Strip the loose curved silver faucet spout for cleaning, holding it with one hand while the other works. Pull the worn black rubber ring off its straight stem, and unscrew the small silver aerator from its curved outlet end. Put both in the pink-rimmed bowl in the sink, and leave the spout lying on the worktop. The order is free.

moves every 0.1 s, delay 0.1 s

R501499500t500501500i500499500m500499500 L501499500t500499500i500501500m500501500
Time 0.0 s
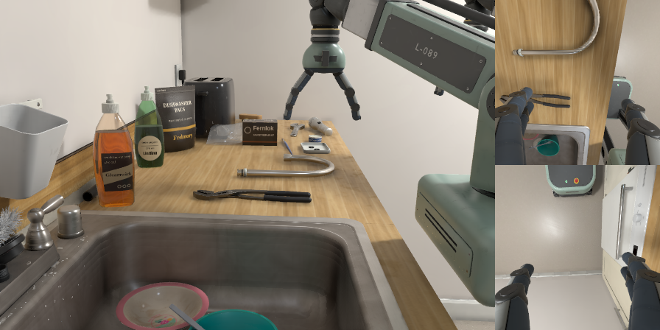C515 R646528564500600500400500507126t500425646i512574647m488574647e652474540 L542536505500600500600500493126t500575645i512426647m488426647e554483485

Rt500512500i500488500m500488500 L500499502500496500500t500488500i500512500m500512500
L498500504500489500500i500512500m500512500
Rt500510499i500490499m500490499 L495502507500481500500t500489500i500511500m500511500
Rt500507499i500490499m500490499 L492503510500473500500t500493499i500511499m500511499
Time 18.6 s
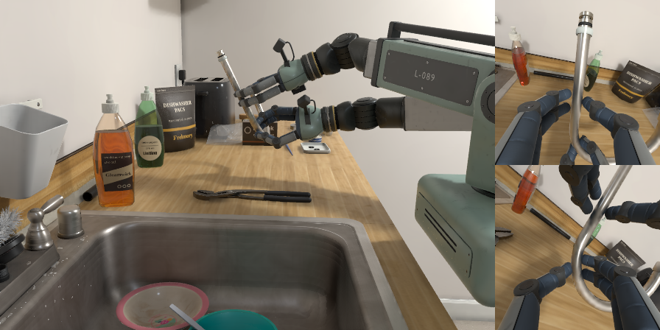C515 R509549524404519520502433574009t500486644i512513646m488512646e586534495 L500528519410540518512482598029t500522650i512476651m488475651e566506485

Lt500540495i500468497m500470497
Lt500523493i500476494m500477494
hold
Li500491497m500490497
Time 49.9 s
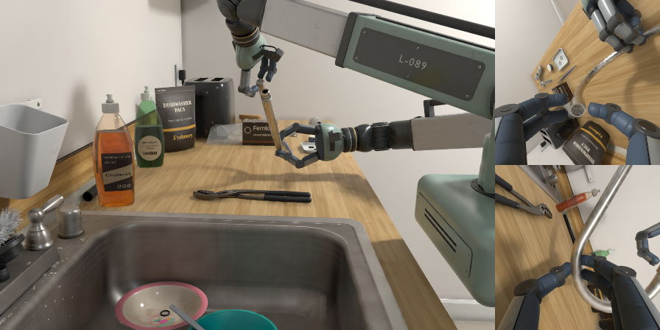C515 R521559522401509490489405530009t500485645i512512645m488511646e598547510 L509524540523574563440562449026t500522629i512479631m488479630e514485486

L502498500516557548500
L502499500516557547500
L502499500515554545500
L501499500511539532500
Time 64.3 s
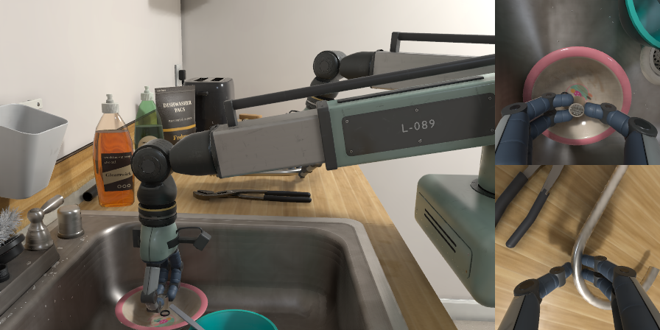C515 R531570512477596514452476584009t500486644i512513646m488512646e566512489 L467606425500600499486499401012t500516629i512487631m488487631e491539423

R501506501t500530482m500473485 L501511500
hold
hold
R501499500 L501499500
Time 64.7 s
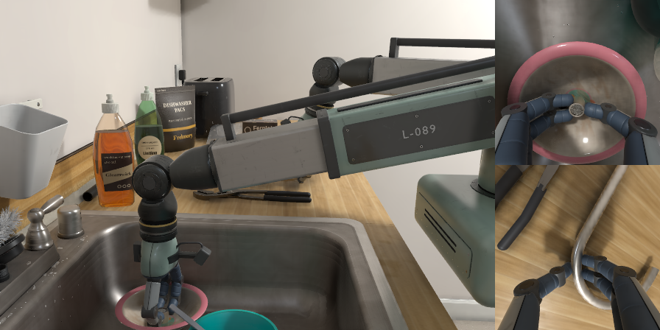C515 R531573512477596515452475584009t500486644i512513646m488512646e566514489 L467611425500600499486499401012t500516629i512487631m488487631e491544423

L501499500
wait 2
R501498500t500516493i500485494m500486494 Lt500495498i500505498m500507496
Rt500500499i500499500m500499500 Lt500501500i500501500m500501500
Rt500498500i500502500m500502500 L501498501t500502500i500498500m500498500
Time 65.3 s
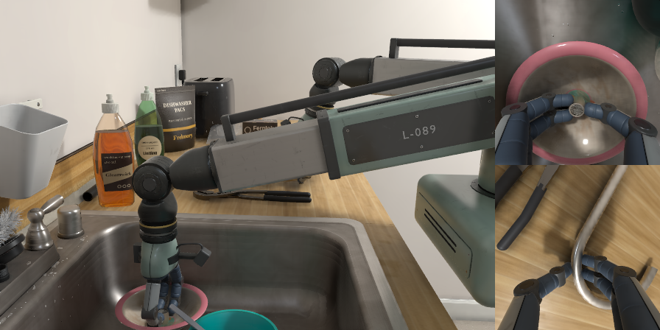C515 R531573512477596515452475584010t500486644i512513647m488513647e566514489 L467611425500600499486499401012t500516629i512487631m488487631e491544423

R501498500t500496500i500504499m500504499 Lt500504500i500495500m500495500
Rt500491500i500510499m500510499 Lt500506500i500492499m500491499
Rt500489501m500511500
Rt500494501m500507500 Lt500501500i500496500m500496500
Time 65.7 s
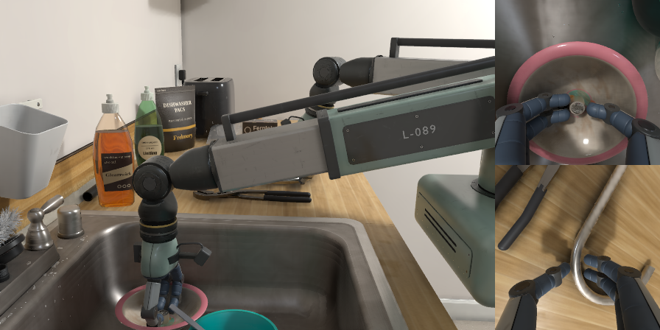C515 R531572512477596515452475584023t500479644i512519646m488519646e566514489 L467611425500600499486499401023t500522629i512481630m488481631e491544423

Li500499500m500499500
L501498500
Ri500500501
R501498500m500500501
L500498500
R501495500t500494501i500506500m500506501 L500494500t500505500i500496500m500496500
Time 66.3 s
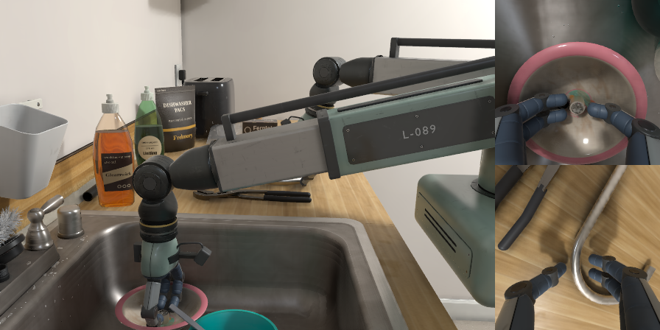C515 R531572512477596515452475584032t500475645i512524647m488524646e566514488 L467611425500600499486499401025t500522629i512479630m488479631e491544423

R502490499m500506500 L500487500
R504483498t500489501i500511500m500511500 L501477500t500511501i500489501m500489501
R507477497t500490500i500510500m500510500 L501467500t500512507i500485508m500486508
R510470495 L501456501t500512508
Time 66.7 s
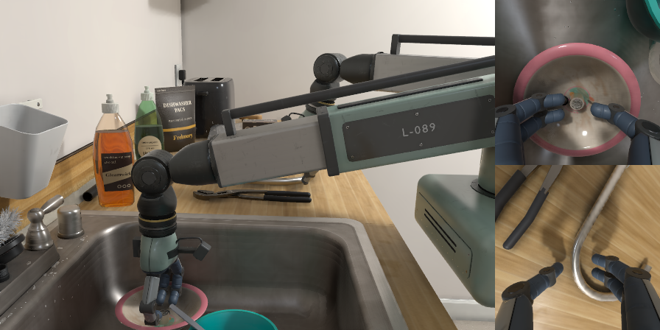C515 R531570511477596515452475584044t500469646i512530647m488530647e567512488 L467608425500600499486499401036t500527630i512475631m488474631e491541423

R514462492 L501445501
R517456490 L501438501
R519453489 L501434500
R519452489 L501433500
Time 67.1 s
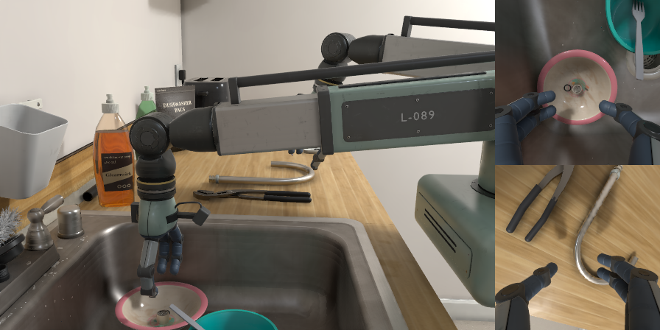C515 R535558509476596515452475584059t500461646i512537647m488537647e570502486 L467591425500600499486499401060t500539637i512462638m488462639e492527423

R519452489 L501432500
R518456489 L501438500
R515464491 L501448500
R511475494 L501464501
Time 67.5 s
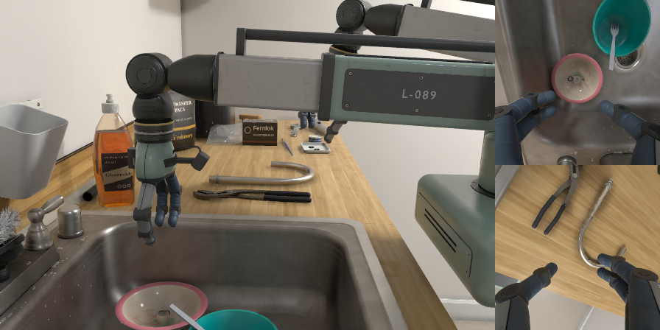C515 R541543505476596515452475584059t500461646i512537647m488537647e576489482 L467569425500600499486499401060t500539638i512462638m488462639e492509423

R506486497 L501480501
hold
hold
hold
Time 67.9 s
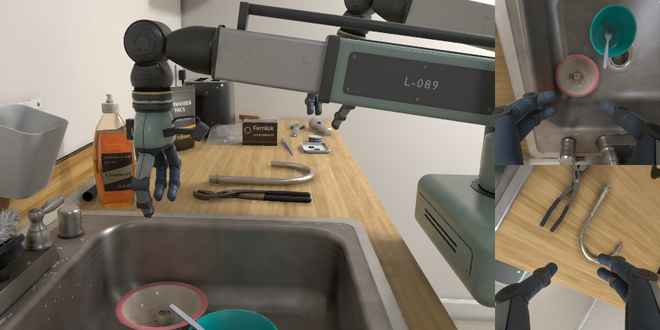C515 R544536503476596515452475584059t500461646i512537647m488537647e578484480 L467560425500600499486499401060t500539638i512462638m488462639e492502423

hold
hold
R501500501
hold
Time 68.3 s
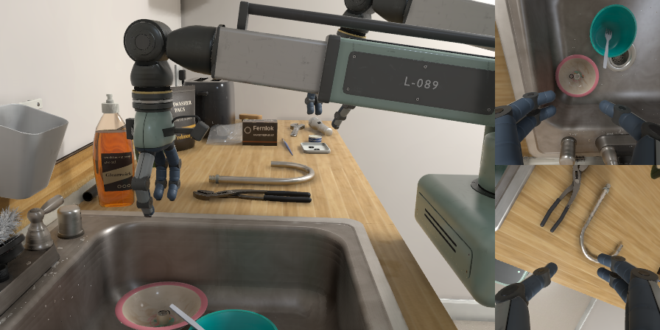C515 R544536503477596515452475584059t500461646i512537647m488537647e578483480 L467560425500600499486499401060t500539638i512462638m488462639e492502423

R501500501
hold
hold
hold
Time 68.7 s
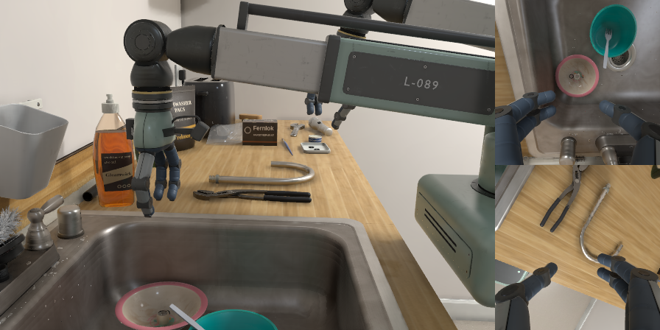C515 R544536503477596515452475584059t500461646i512537647m488537647e578484481 L467560425500600499486499401060t500539638i512462638m488462639e492502423

done
